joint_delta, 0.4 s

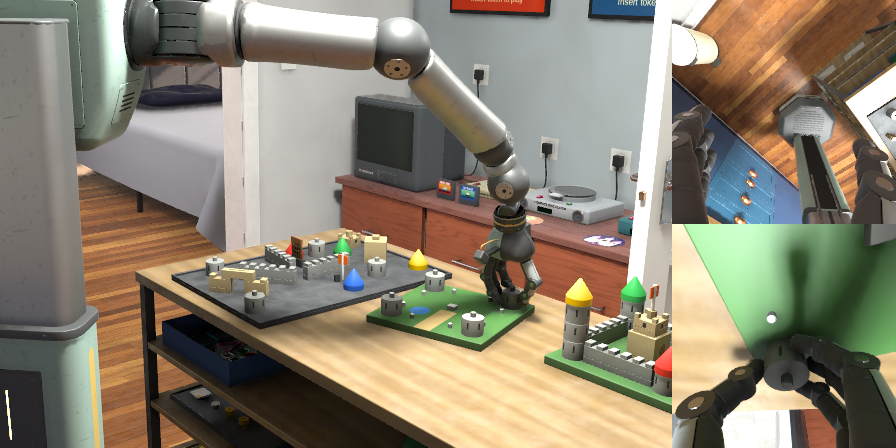R joints 81 91 -132 61 -31 20 23, 272 -811 42, 18 -11 -98, 63 77 3, 36, tips 0 -26 145, 23 15 146, 0 28 147, -23 15 146. L joints 142 38 -130 107 -75 36 -120, 499 252 424, 0 0 -100, 0 -100 0, 126, tips 0 76 145, 23 -74 147, 0 -74 147, -23 -74 147. Torso joints 857. Base. Camera -1348 -641 613, 96 10 -26, 11 -99 1

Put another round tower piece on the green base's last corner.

R507511513510482489486508t500494500i500508500m500505500r500507500 L501502500501500500499500 B500500500
